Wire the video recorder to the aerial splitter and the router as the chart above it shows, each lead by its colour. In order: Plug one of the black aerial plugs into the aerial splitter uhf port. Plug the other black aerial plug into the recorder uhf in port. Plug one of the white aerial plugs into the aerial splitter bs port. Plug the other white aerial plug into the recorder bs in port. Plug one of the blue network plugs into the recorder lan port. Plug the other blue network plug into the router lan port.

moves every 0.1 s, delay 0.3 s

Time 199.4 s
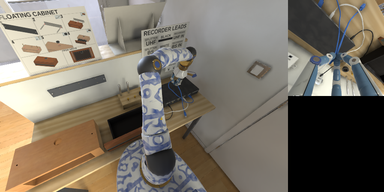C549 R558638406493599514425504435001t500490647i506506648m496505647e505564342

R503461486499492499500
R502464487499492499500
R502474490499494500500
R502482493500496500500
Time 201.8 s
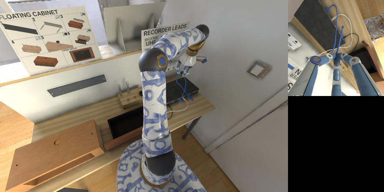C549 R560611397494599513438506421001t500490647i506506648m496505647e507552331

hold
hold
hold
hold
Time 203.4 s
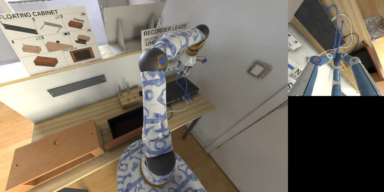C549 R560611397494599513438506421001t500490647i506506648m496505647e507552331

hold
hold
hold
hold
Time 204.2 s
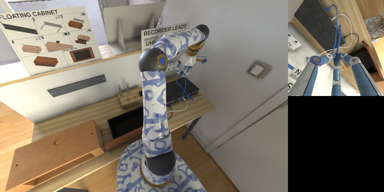C549 R560611397494599513438506421001t500490647i506506648m496505647e507552331

hold
hold
hold
hold
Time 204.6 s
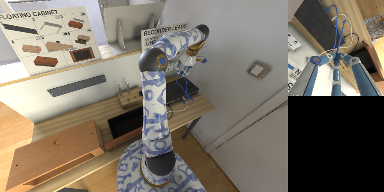C549 R560611397494599513438506421001t500490647i506506648m496505647e507552331

hold
hold
hold
hold
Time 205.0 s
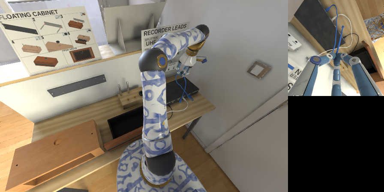C549 R560611397494599513438506421001t500490647i506506648m496505647e507552331

hold
hold
hold
hold
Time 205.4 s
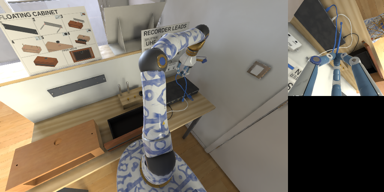C549 R560611397494599513438506421001t500490647i506506648m496505647e507552331

hold
hold
hold
hold
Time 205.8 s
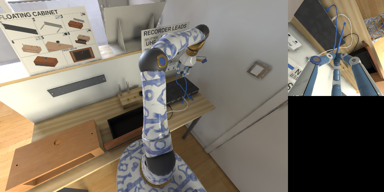C549 R560611397494599513438506421001t500490647i506506648m496505647e507552331

hold
hold
hold
hold
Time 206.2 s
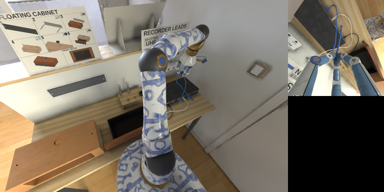C549 R560611397494599513438506421001t500490647i506506648m496505647e507552331

hold
hold
hold
hold
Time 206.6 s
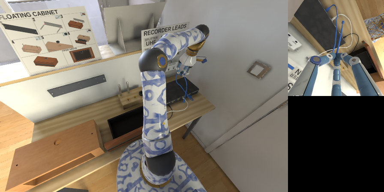C549 R560611397494599513438506421001t500490647i506506648m496505647e507552331

hold
hold
hold
hold
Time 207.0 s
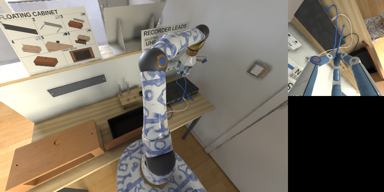C549 R560611397494599513438506421001t500490647i506506648m496505647e507552331

hold
hold
hold
hold
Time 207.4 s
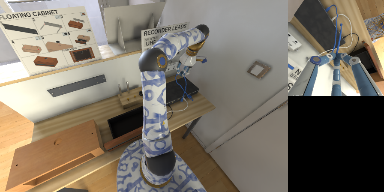C549 R560611397494599513438506421001t500490647i506506648m496505647e507552331

hold
hold
hold
hold
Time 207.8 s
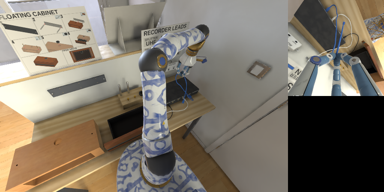C549 R560611397494599513438506421001t500490647i506506648m496505647e507552331

hold
hold
hold
hold
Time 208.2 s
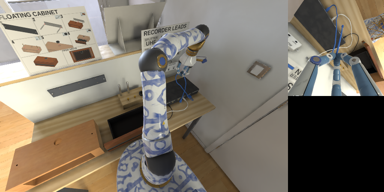C549 R560611397494599513438506421001t500490647i506506648m496505647e507552331

hold
hold
hold
hold
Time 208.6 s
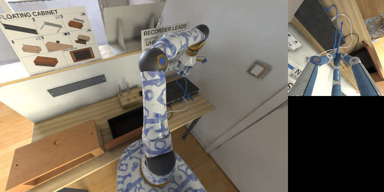C549 R560611397494599513438506421001t500490647i506506648m496505647e507552331

hold
hold
hold
hold
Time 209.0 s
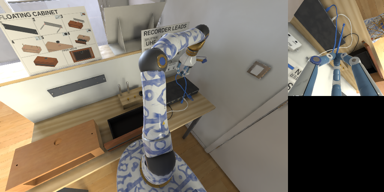C549 R560611397494599513438506421001t500490647i506506648m496505647e507552331

hold
hold
hold
hold
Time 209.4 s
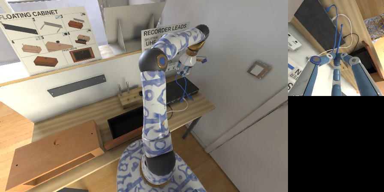C549 R560611397494599513438506421001t500490647i506506648m496505647e507552331

hold
hold
hold
hold
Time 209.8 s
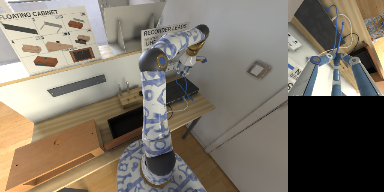C549 R560611397494599513438506421001t500490647i506506648m496505647e507552331

hold
hold
hold
hold
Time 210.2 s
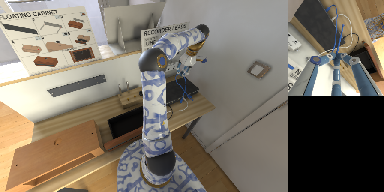C549 R560611397494599513438506421001t500490647i506506648m496505647e507552331

hold
hold
hold
hold
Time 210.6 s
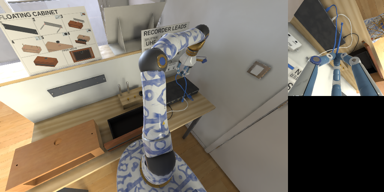C549 R560611397494599513438506421001t500490647i506506648m496505647e507552331

hold
B500497500
B498490500
B497481500
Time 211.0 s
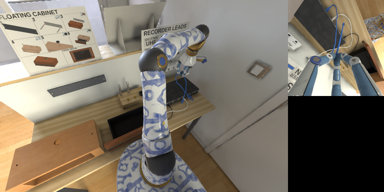C549 R560611397494599513438506421001t500490647i506506648m496505647e507552331

B496473500
B494465500
B493460500
B493457500
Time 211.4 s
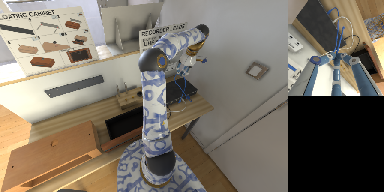C549 R560611397494599513438506421001t500490647i506506648m496505647e508552331

B493456500
B493457500
B493461500
B494466500
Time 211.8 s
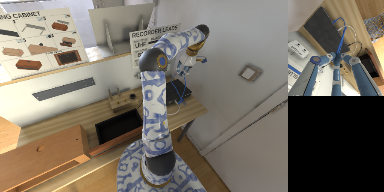C549 R560611397494599513438506421001t500490647i506506648m496505647e508552331

B496473500
B498483500
B499492500
hold
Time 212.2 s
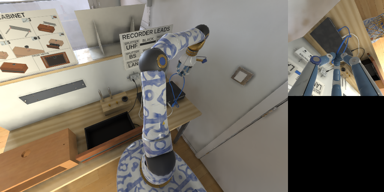C549 R560611397494599513438506421001t500490647i506506648m496505647e506552330

hold
hold
hold
R499498501500498500500
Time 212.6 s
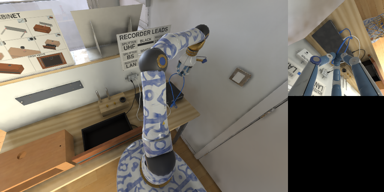C549 R560611397494599513438506421001t500490647i506506648m496505647e508552331

R498497502500495499500
R496495505500491499500
R494494507500488499500
R493494508501486499500
R492494510501485498500
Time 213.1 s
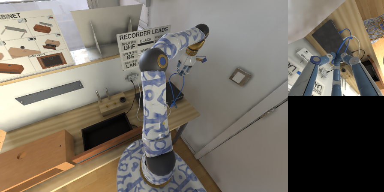C549 R560610398494599512441506419001t500490647i506506648m496505647e508552331

R491495511501485498500
R490497511501485498500
R490497512501484498500
R490497512501485498500
